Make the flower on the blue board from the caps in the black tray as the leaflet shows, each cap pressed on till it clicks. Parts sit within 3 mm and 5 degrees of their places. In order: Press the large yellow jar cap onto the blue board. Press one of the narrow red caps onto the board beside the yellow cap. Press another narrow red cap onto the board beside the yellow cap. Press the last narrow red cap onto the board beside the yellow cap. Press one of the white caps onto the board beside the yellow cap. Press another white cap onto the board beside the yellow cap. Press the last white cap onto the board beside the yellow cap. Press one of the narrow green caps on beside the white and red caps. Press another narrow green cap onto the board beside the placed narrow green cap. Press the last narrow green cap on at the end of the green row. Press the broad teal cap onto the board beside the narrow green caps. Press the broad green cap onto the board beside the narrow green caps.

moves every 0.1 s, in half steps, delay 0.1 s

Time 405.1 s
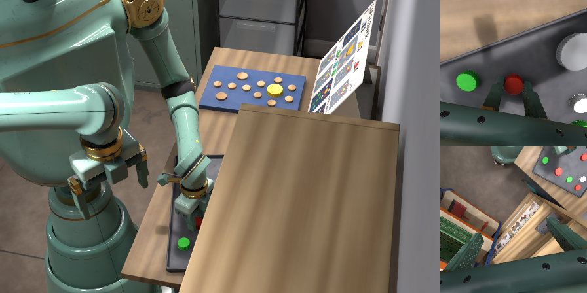C544 R442718442500600500580500560110e370663443 L472831521500600500554500584032e460775592

L506442511
L512436525
L527448553
L541464578
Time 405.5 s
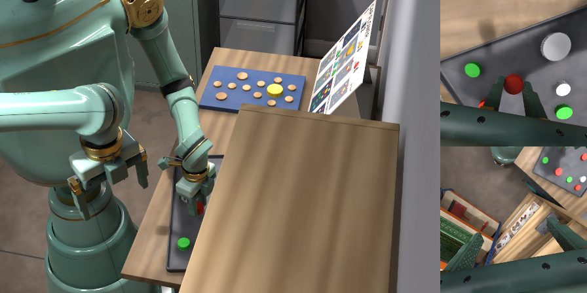C544 R442718442500600501580500560110e370663443 L475818525500600499554501584032e459775594

L550480592
L550492595e516466585
L550498595e509462583
L550500595e506456580
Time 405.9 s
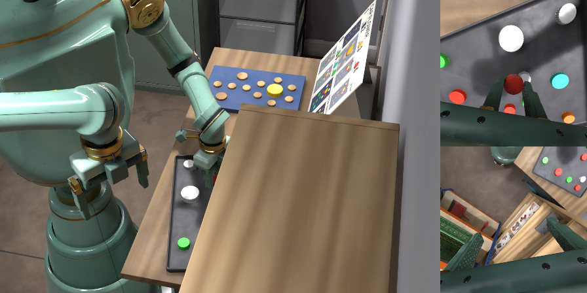C544 R442718442500600501580500560110e370663443 L485814545500600499554501584032e463769611

L550500595501498499500e502454576
L552502596e495454569
L550502595e489456561
L552500594e486458553
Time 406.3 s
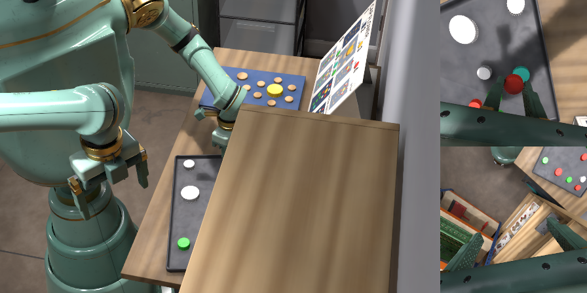C544 R442718442500600501580500560110e370663443 L497814566500600500553500585032e463759628

L552500594e483462544
L549500594e481468537
L550500595e482474530
L550500595e488476524
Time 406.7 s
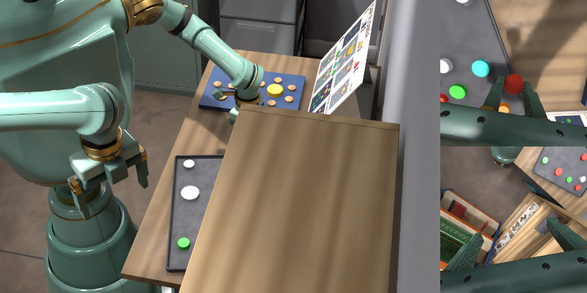C544 R442718442500600501580500560110e370663443 L508814586500600500554501584032e460750638

L549500594e491480519
L549500594e495484514
L550500595e502486510
L550500595e507488507
